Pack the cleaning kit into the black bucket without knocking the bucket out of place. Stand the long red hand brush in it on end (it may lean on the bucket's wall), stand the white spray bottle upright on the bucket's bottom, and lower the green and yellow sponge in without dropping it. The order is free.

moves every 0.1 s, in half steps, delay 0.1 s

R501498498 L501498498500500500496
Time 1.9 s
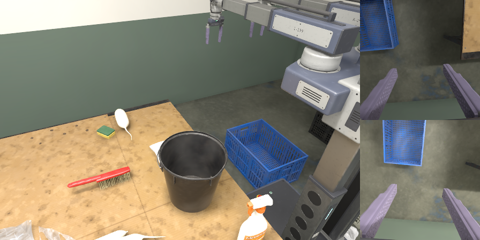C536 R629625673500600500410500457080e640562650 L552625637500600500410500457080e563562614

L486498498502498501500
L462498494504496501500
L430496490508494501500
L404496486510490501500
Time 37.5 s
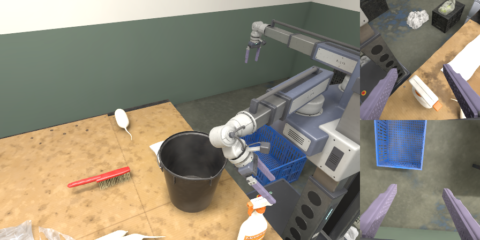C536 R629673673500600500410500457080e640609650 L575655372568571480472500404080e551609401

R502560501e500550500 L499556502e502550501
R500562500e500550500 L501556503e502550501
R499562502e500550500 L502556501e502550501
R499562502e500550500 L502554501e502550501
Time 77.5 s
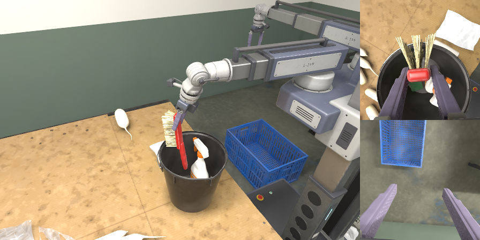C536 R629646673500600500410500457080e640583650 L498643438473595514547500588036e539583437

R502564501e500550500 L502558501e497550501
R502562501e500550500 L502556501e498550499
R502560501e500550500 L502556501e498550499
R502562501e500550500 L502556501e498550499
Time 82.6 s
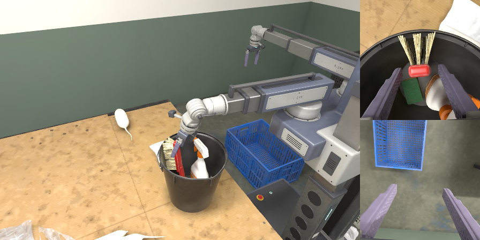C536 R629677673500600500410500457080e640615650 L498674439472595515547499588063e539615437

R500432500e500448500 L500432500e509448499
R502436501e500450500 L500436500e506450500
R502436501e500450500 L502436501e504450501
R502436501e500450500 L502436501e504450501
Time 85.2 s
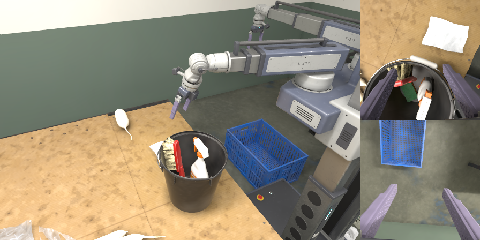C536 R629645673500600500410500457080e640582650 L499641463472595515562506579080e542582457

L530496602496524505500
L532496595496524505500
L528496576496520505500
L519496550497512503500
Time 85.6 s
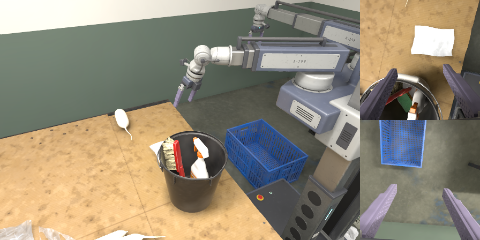C536 R629645673500600500410500457080e640582650 L504641482471594516573511567080e548582471

L511498525499506502500
hold
hold
hold
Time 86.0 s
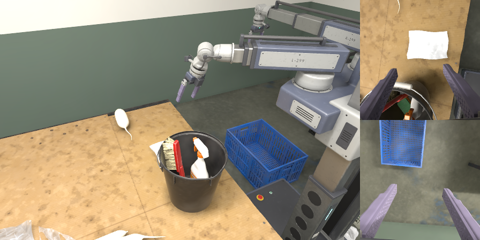C536 R629645673500600500410500457080e640582650 L507641489471594516577513563080e550582477

hold
hold
hold
hold
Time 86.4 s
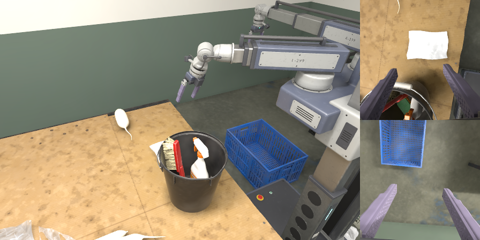C536 R629645673500600500410500457080e640582650 L507641489471594516577513563080e550582476

hold
hold
hold
hold
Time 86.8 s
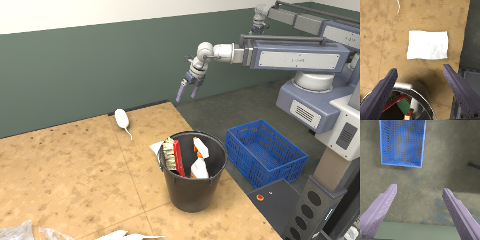C536 R629645673500600500410500457080e640582650 L507641489471594516577513563080e550582476

done
